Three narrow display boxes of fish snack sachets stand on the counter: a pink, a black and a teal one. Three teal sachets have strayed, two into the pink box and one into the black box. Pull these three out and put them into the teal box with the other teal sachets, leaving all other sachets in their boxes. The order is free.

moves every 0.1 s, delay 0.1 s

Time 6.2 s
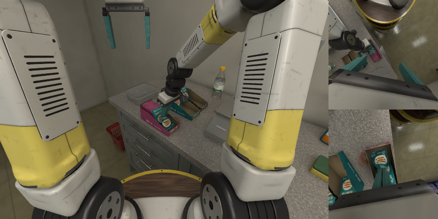C535 R499612394478595521430500428002e545493318 L470532386500600500400500498110e451489304

hold
hold
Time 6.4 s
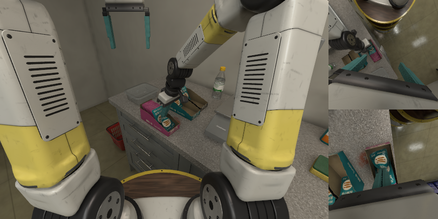C535 R499612394478595521430500428002e545493318 L470532386500600500400500498110e451489304

R500498499
R501490499
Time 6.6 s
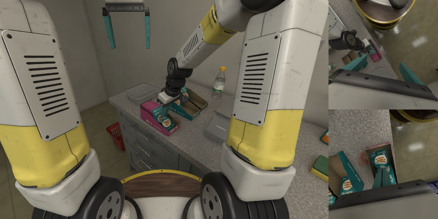C535 R499612394478595521430500428002e545493318 L470532386500600500400500498110e451489304

R501479498
R502465498
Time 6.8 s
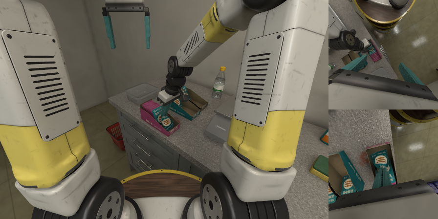C535 R495603393478595521430500428002e541487314 L466527384500600500400500498110e446484302

R502456497
R504452496
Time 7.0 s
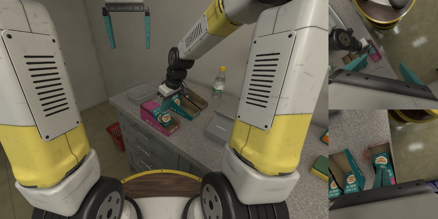C535 R495594392478595522430500428002e542485308 L466527384500600500400500498110e446484302

R506454498
R513465511501500501500
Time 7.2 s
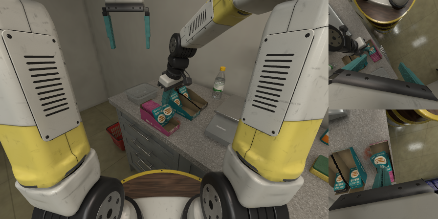C535 R501588394478595522430500428002e548489304 L470531386500600500400500498110e451489304

R520477526502500502500
R525490536502500502500
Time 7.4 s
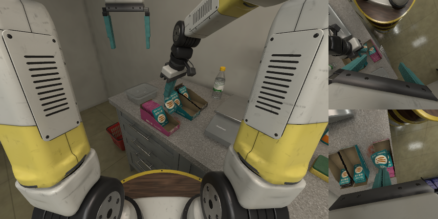C535 R506583399476594523430500428002e549489305 L470531386500600500400500498110e451489304

R525500539502500502500
R525504540503501502500
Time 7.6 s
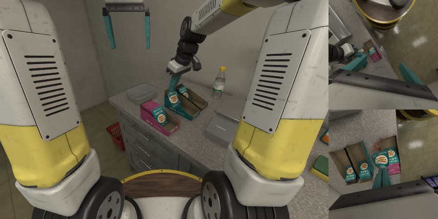C535 R511583408475594524430499428002e550491311 L470532386500600500400500498110e451489304

R526503541503501502500
R525502540503500502500
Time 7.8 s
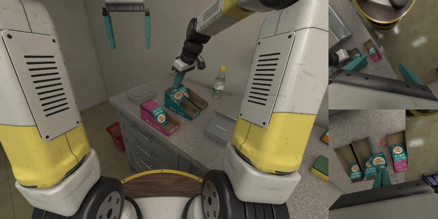C535 R517583417473593525430500429002e551493317 L470532386500600500400500498110e451489303

R523503537503500502500
R518502529502501502500
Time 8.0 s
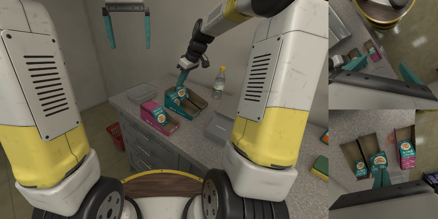C535 R522584426472592527430500428002e553496323 L470532386500600500400500498110e451489303

R513501520502501501500
R506500510
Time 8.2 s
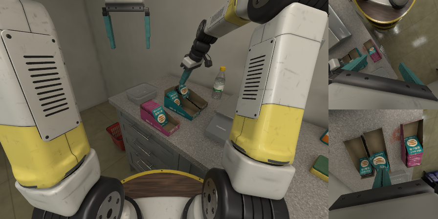C535 R525585430471592528430500429002e554498327 L470532386500600500400500498110e451488303

R502499502
hold
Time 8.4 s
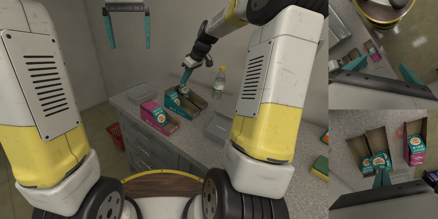C535 R526585431471591529430500429002e554498327 L470532386500600500400500498110e451488303

hold
hold
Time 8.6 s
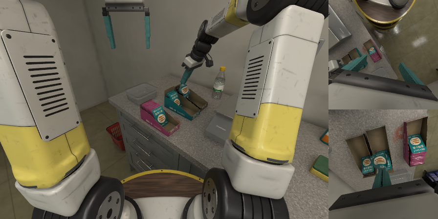C535 R526585431471591529429500429002e554498327 L470531386500600500400500498110e451488303

hold
R499499499
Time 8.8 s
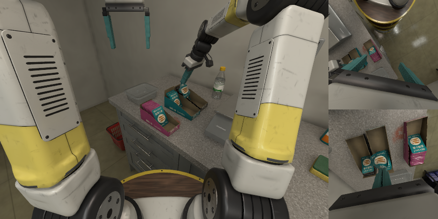C535 R526585431471591529429500429002e554498327 L470532386500600500400500498110e451489303

R498499499
hold
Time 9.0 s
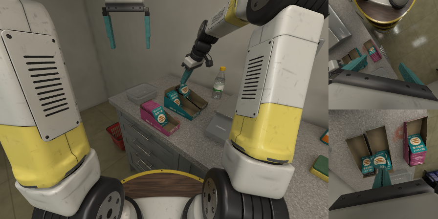C535 R525585431471591529429500429002e554498327 L470532386500600500400500498110e451489303

hold
hold
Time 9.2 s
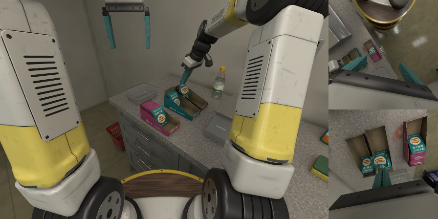C535 R525585431471591529430500429002e554498327 L470532386500600500400500498110e451489303

hold
hold
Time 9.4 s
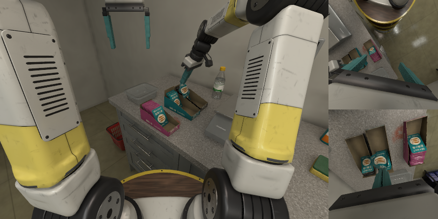C535 R525585431471591529430500429002e554498327 L470532386500600500400500498110e451489303

hold
hold
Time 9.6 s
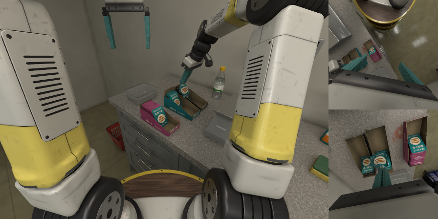C535 R525585431471591529430500429002e554498327 L470532386500600500400500498110e451489303

hold
hold
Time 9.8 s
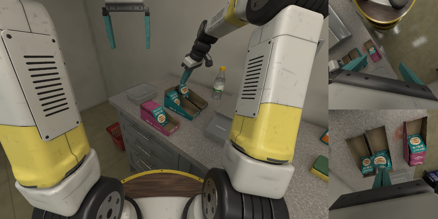C535 R525585431471591529430500429002e554498327 L470532386500600500400500498110e451489303

hold
hold
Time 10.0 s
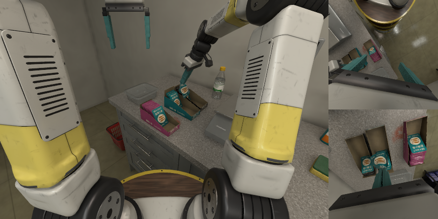C535 R525585431471591529430500429002e554498327 L470532386500600500400500498110e451489303

hold
hold
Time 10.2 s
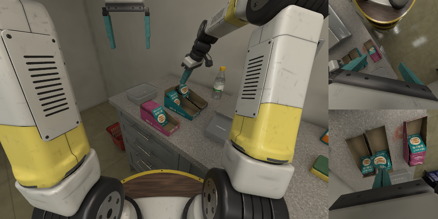C535 R525585431471591529430500429002e554498327 L470532386500600500400500498110e451489303

hold
hold
hold
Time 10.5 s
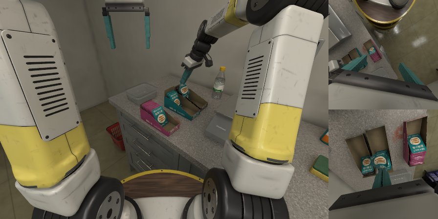C535 R525585431471591529430500429002e554498327 L470532386500600500400500498110e451489303

hold
hold
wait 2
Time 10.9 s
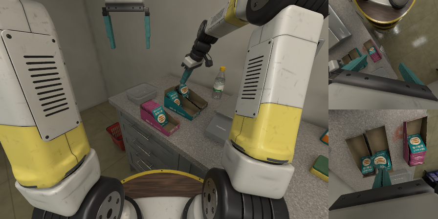C535 R525585431471591529430500429002e554498327 L470532386500600500400500498110e451489303

hold
hold
R498510497502500502500
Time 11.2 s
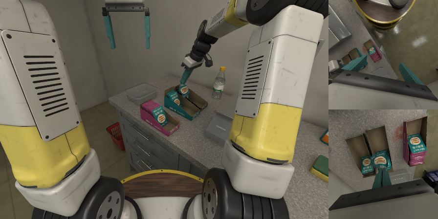C535 R525585431471591529430500429002e554498327 L470532386500600500400500498110e451489303

R497522497503499504500
R495533497504499505500
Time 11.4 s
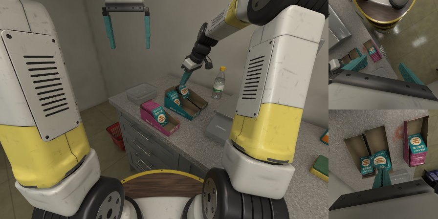C535 R520585429469590530430500428002e551494326 L466527384500600500400500498110e446484302

R494541498505500505500
R492541500504500503500
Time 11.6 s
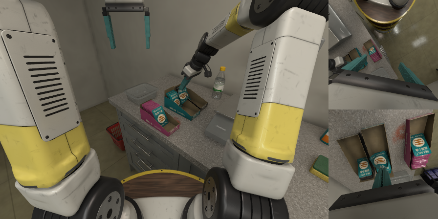C535 R523599431465588534430500428002e558500329 L470532386500600500400500498110e451489303

R493535503
R491523506
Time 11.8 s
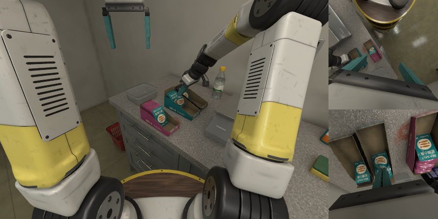C535 R521607432464587535430500428002e559503333 L470532386500600500400500498110e451489303

R491512507500500500540
R494504505500500500540
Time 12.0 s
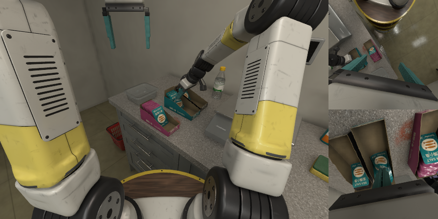C535 R519610433464587535430500428002e558504336 L470532386500600500400500498110e451489303

R498501501500500500540
R500499499501500500540
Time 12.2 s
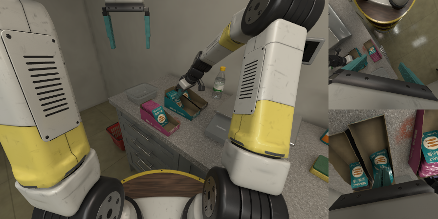C535 R514606433464587534430500428014e553500335 L466527384500600500400500498110e446484302

R500499498501500500540
R500499498500500500540
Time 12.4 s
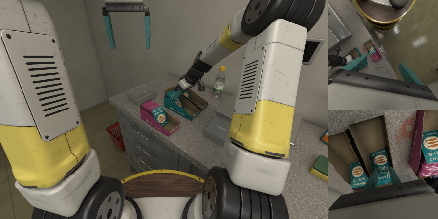C535 R514606432464587535430500428043e553500335 L466527384500600500400500498110e446484302

R500498499500500500536
hold
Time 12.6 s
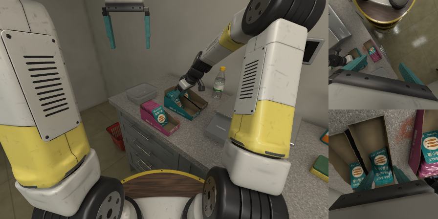C535 R519610434464587535430500428079e558505336 L470532386500600500400500498110e451488303

R500499499
hold
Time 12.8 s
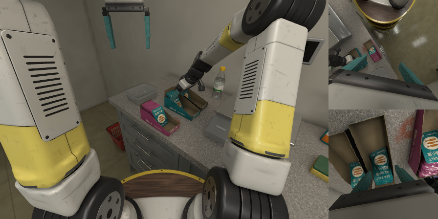C535 R519610434464587535430500428079e558505336 L470532386500600500400500498110e451489303

hold
hold
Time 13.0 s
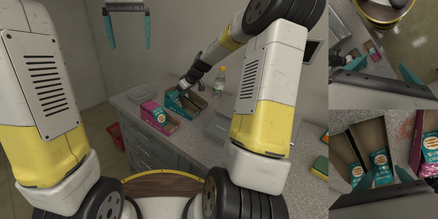C535 R519610434464587535430500428079e558505336 L470532386500600500400500498110e451489303

hold
hold
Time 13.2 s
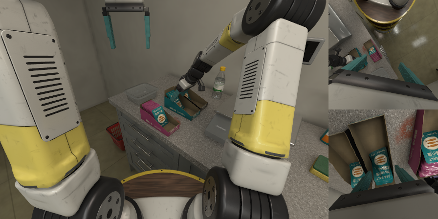C535 R519610434464587535430500428079e558505336 L470532386500600500400500498110e451489303

hold
R501488498500500500505
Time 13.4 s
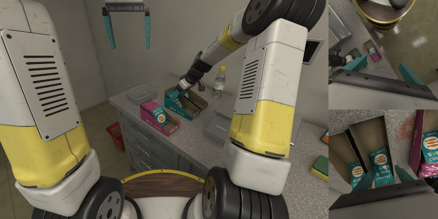C535 R519610434464587535430500428079e558505336 L470532386500600500400500498110e451489303

R502476496500500500509
R499466490499500499500
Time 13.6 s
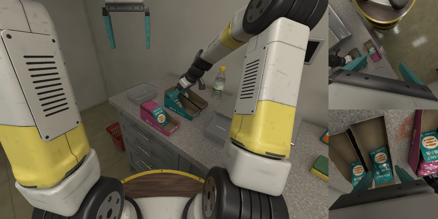C535 R515601432464587535430500428086e553498332 L466527384500600500400500498110e446484302

R493464483498500499500
R482474472497500497500
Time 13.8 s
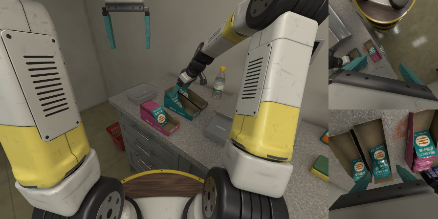C535 R518597430465587534430500428088e556499328 L470531386500600500400500498110e451489303

R474489462496500495500
R469497458495499495500
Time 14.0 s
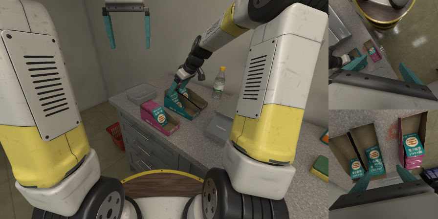C535 R512595422468589531430500428088e552496323 L470531386500600500400500498110e451489303

R469499458495499495500
R470499458495499495500
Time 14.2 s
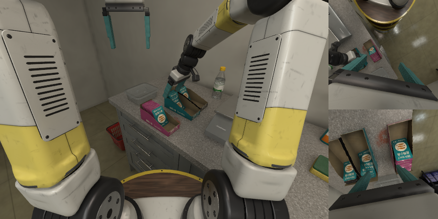C535 R506595413471592528431500428088e549493318 L470532386500600500400500498110e451489304

R470498460495499495500
R476498468495499496500
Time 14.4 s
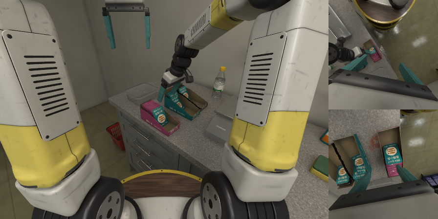C535 R499594404475594524431500428088e546491314 L470531386500600500400500498110e451489304

R484499478497500497500
R492500488498500498500
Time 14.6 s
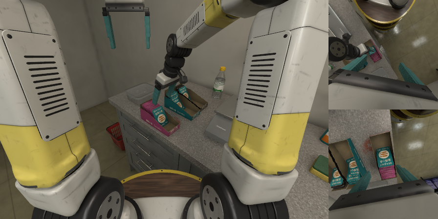C535 R496594400477595522431500428088e545491313 L470532386500600500400500498110e451489304

hold
hold
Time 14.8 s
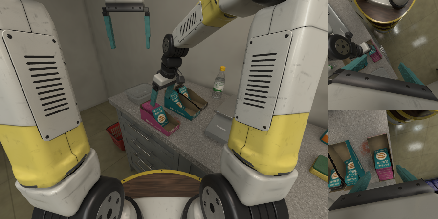C535 R495594399478595521431500427088e544491313 L470532386500600500400500498110e451489304

hold
R498511500
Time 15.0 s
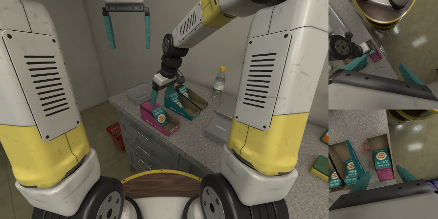C535 R495594399478595521431500427088e544491313 L470532386500600500400500498110e451489304

R496523501500501500497
R495531502500502500500
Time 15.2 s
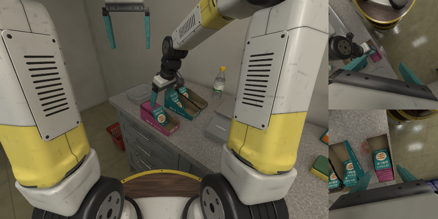C535 R494599399478595521431500428088e543492316 L470531386500600500400500498110e451489304

R495532502
R497525502501501501500
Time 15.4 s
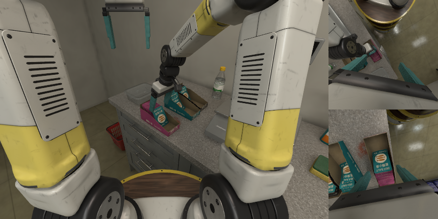C535 R493607400478595521430500429085e542493320 L470532386500600500400500498110e451489304

R499516500
R500507499
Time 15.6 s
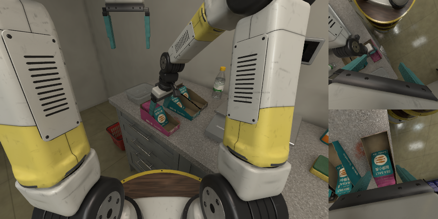C535 R488606399478595522430500429085e537490321 L466527384500600500400500498110e446484302

hold
R500499499
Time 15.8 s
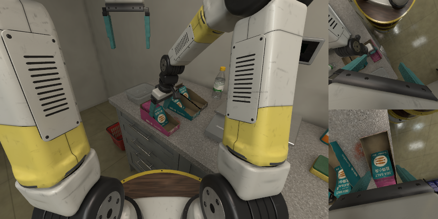C535 R487607399478595522430500429085e537490321 L466527384500600500400500498110e446484302

R500499499500500500471
hold
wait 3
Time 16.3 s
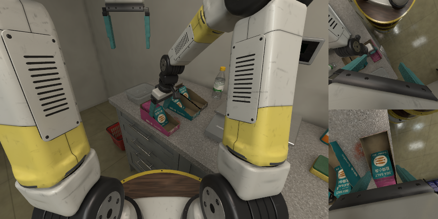C535 R488607399478595522430500429064e537490321 L466527384500600500400500498110e446484302

hold
hold
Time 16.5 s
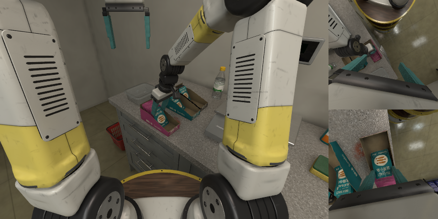C535 R488607399478595522430500429056e537490321 L466527384500600500400500498110e446484302

hold
R502500498500500500490
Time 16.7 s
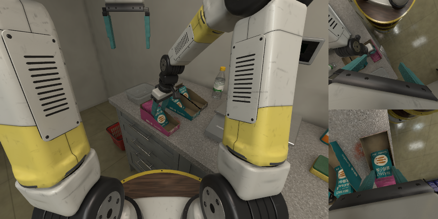C535 R488607399478595522430500429056e537490321 L466527384500600500400500498110e446484302

R504500495500500500490
R505500493500500500490
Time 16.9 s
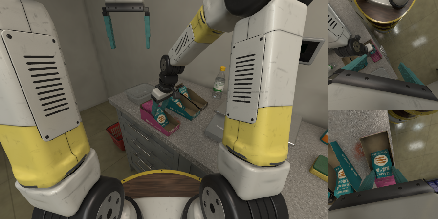C535 R488607398478595522430500429056e537490320 L466527384500600500400500498110e446484302

R505501492
R506502492500500500490
